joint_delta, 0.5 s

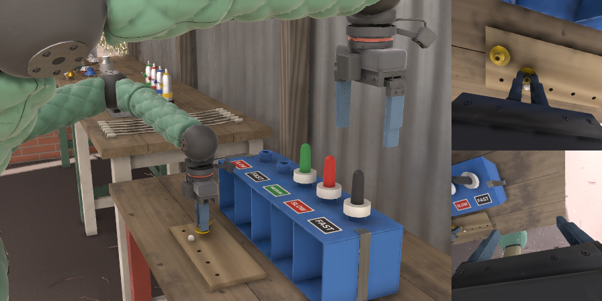R joints -23 133 32 95 129 -88 26, 721 -439 399, 0 0 -100, 0 -100 0, 110. L joints 97 39 -99 121 92 -83 82, 628 70 47, 0 0 -100, 0 -100 0, 15. Torso joints 474. Base. Camera 237 -1101 611, 35 89 -29, 93 -37 -2

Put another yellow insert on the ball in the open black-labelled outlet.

L566494542460589448466485 B500500500
